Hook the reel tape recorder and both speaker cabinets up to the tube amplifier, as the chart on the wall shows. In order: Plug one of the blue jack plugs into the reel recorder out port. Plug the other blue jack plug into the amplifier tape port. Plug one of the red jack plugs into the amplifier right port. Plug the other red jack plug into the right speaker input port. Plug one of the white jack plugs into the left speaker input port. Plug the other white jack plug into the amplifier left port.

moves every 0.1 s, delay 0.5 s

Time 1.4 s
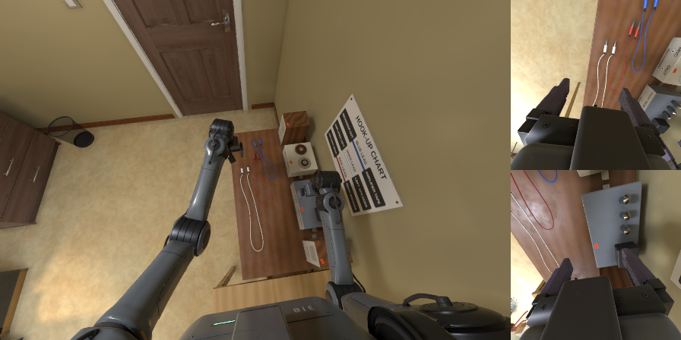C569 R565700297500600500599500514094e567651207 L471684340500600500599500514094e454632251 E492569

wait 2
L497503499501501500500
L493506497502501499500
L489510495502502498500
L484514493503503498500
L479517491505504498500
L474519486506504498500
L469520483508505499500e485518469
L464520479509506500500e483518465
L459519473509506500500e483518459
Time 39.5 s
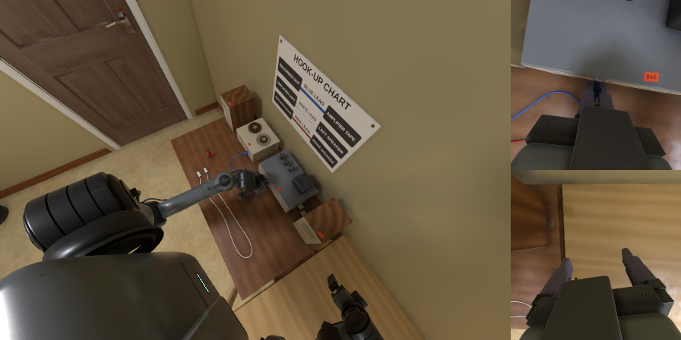C566 R579684215525594523566500425094e488645157 L514705323541588525551500414012e410647272 E549566

L508497505501500498500
L504498502500500498500
L501500500500500499500
L499500499500500500500
L498501499
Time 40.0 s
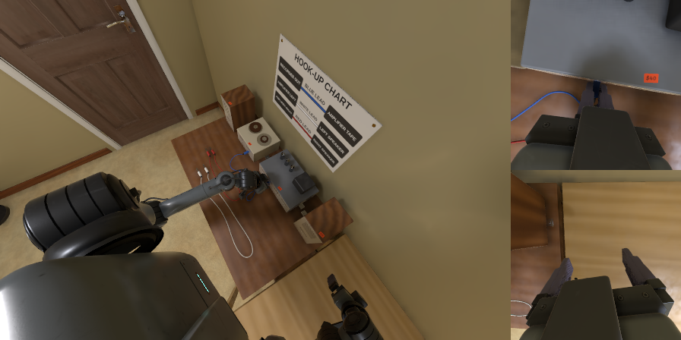C566 R579684215525594523566500425094e489645157 L514705323541588525551501414012e412647273 E549566

hold
hold
L500500500
L501500501500500500510
L502500501500500500509
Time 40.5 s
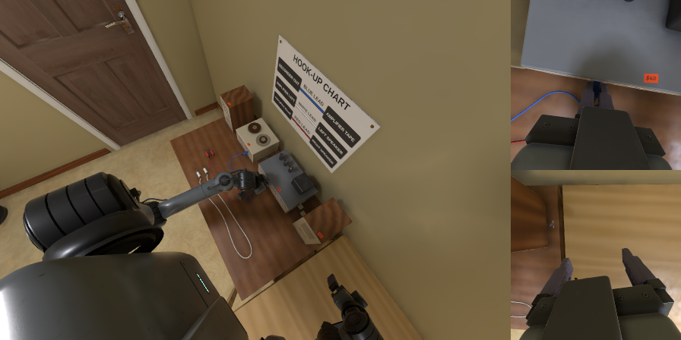C566 R579684215526594523566500425094e488645157 L513705323541588525551500414012e410647272 E549566

hold
hold
hold
hold
L499499500
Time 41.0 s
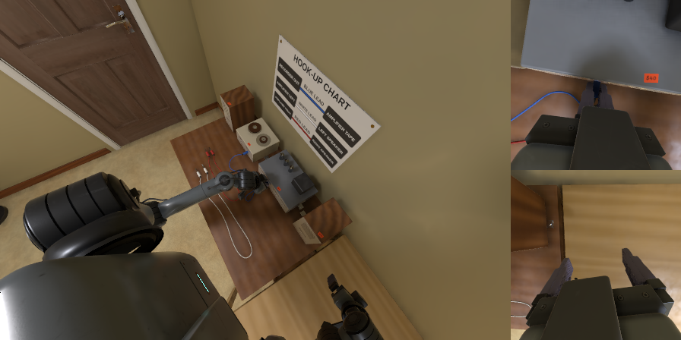C566 R579684215526594523566500425094e488645157 L514705323541588525551500414012e411647272 E549566

L497490499
L493481498500499500500
L483479500500494500500
L474481504500488500500
L471488510500484500500
L471495516500482500500
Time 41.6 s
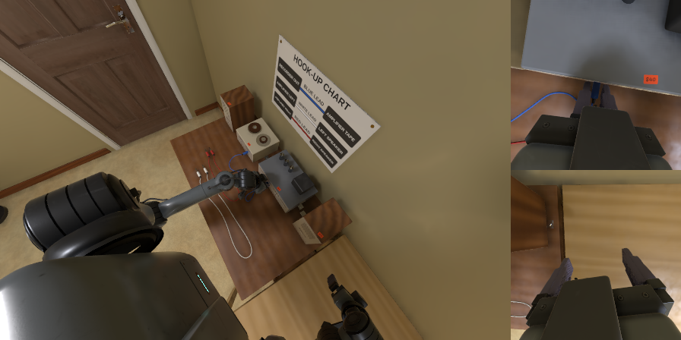C566 R579684215526594523566500425094e488645157 L514705323541588525551500414021e411647272 E549566

L473500519500482500500
L474502520500482500500
L474503521500482500500
L474503522500482500500
L474503521500482500500
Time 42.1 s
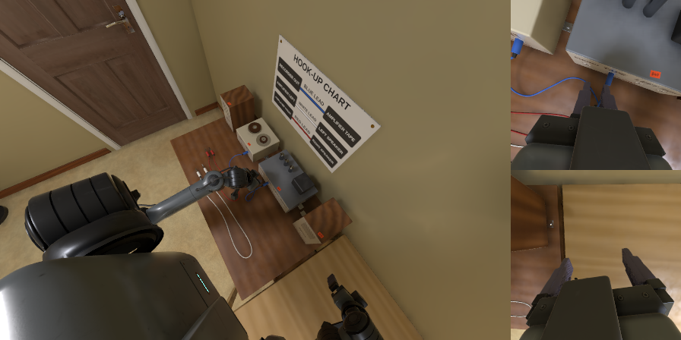C566 R579684215526594523566500425094e488645157 L502695326536588532567500426021e405645266 E549566

L474503521501482501500e491495509
L474503521501482501500e492496511
L474502521500482500500e496498507
L474503520500482500500e499499505
L474503520500482500500e500499505
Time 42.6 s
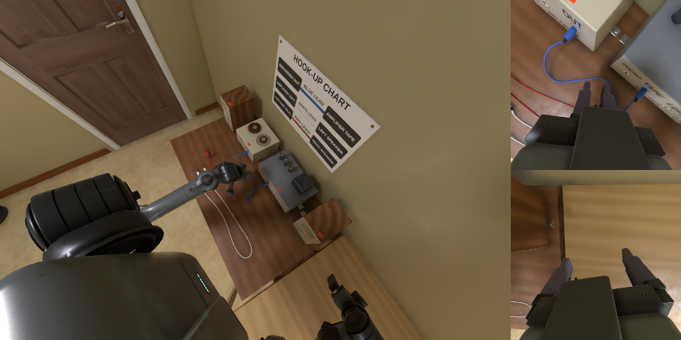C566 R579684215526594523566500425094e488645157 L487697337523588542588499453021e399643265 E549566

L474503520500482500500e501500506
L474503520500482500500e502501506
L474503519500482500500e503501507
L473503519500482501500e504501508
L474502519500482501500
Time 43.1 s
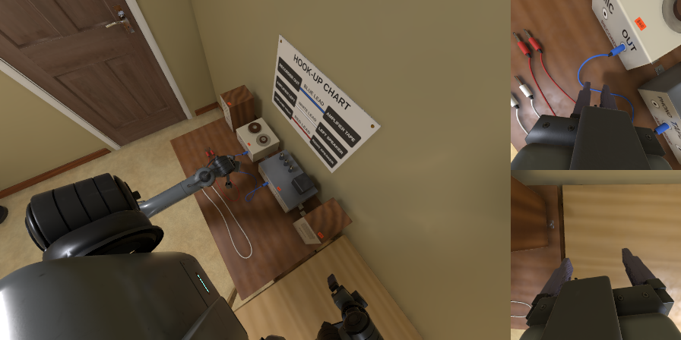C566 R579684215526594523566500425094e488645157 L473698349507588547599500486021e397641268 E549566

L474502519500482500500
L474503519500482500500
L475503518500482500500
L478502516501485501500
L481502513501488501500
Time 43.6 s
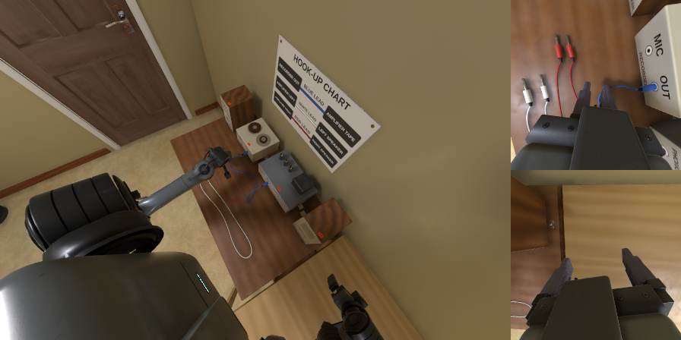C566 R579684215526594523566500425094e488645157 L458700360490588547598500521021e399642271 E549566

L486501510500490500500
L491501507500493500500
L495501503500497500500
L498500501500499500500
hold
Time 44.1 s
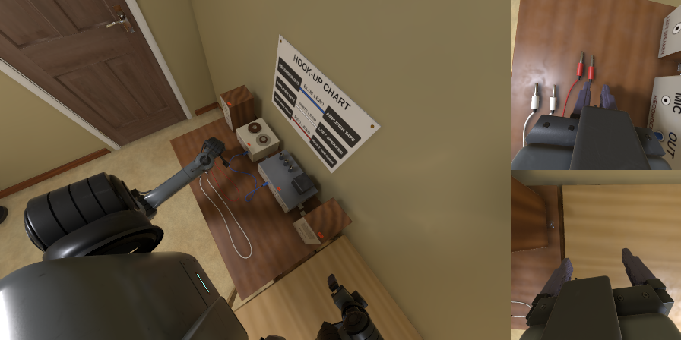C566 R579684215526594523566500425094e488645157 L444701369475588542586500551021e402643276 E549566

hold
L498508502
L497518503
L497524504
L496525505
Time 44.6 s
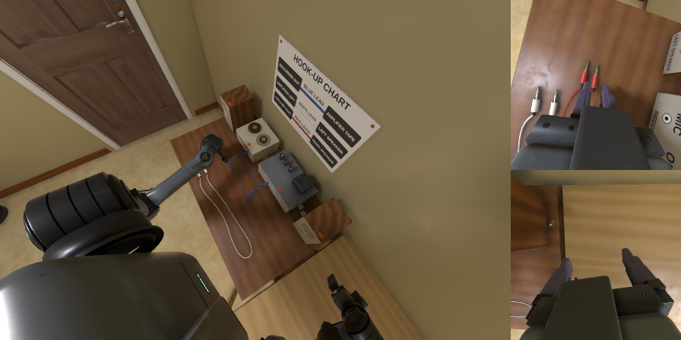C566 R579684215526594523566500425094e488645157 L441702372472588539581500558021e404644278 E549566

L496520504
L498512502
L499505501
L500502500
hold
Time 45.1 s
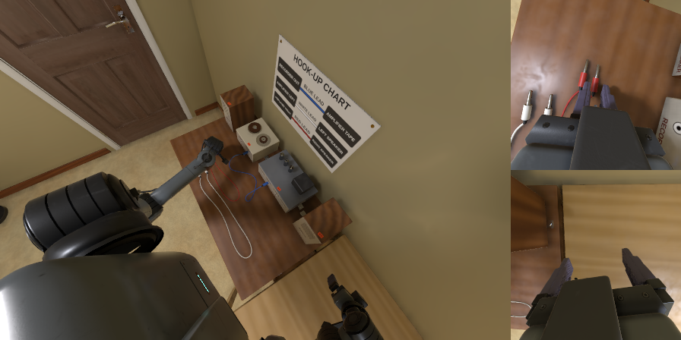C566 R579684215526594523566500425094e488645157 L439710373472588539581500558021e407645278 E549566

L500500500500500500478
hold
hold
hold
hold
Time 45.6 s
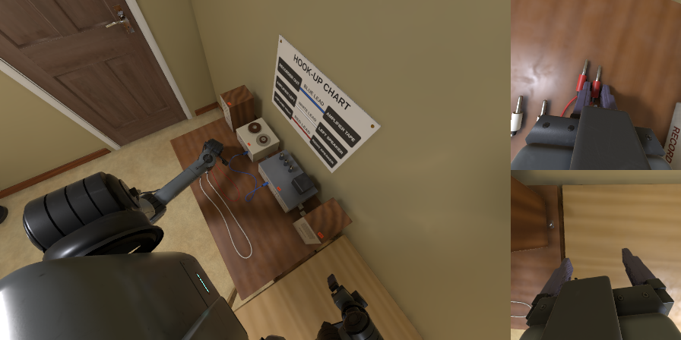C566 R579684215526594523566500425094e488645157 L439715374472588539581500558021e409646278 E549566

hold
hold
hold
L501489499
L503478497500501500500
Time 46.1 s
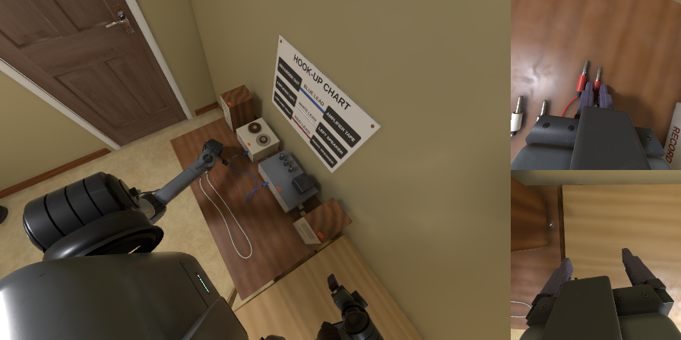C566 R579684215526594523566500425094e488645157 L439715374472588539581500558013e409646278 E549566

L510473490500506500500
L518473482500512500500
L524479475500516500500
L526486473500517500500
L527493473500518500500
L527498473499518500500
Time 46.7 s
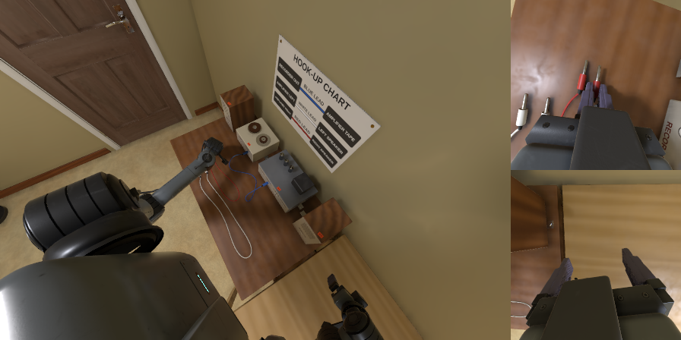C566 R579684215526594523566500425094e488645157 L439710374472588539582500558012e407645277 E549566

L528500472499518500500e486493496
L528500472500518500500e485491500
L527500472500518500500
L528501471500518499500
L528501471500518500500
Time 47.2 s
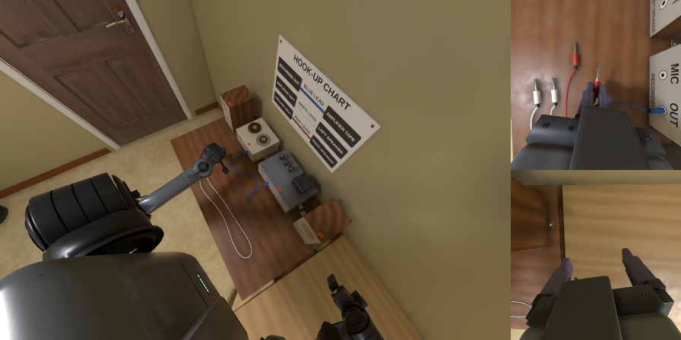C566 R579684215526594523566500425094e488645157 L452700361485588546595500531012e398642271 E549566

L527500471500518500500
L528500471500518500500
L528500470499518500500
L528500471499518500500
L528500471500518499500
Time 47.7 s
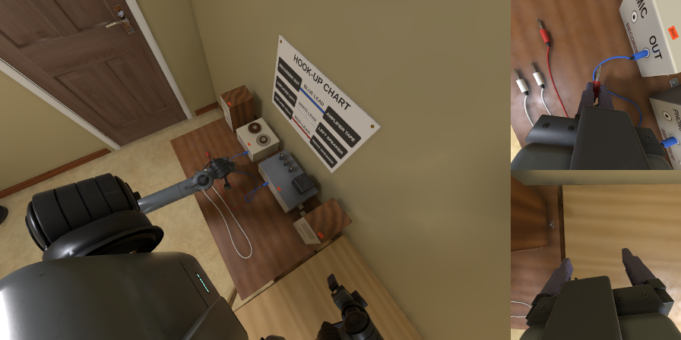C566 R579684215526594523566500425094e488645157 L468700345501588548600500497012e391638271 E549566

L527500471500518499500e502499513
L527500470500518500500e505501511
R500500500 L527500470500518500500e508503507
L528501469499518500500e509504505
L527500469499518500500e510506504
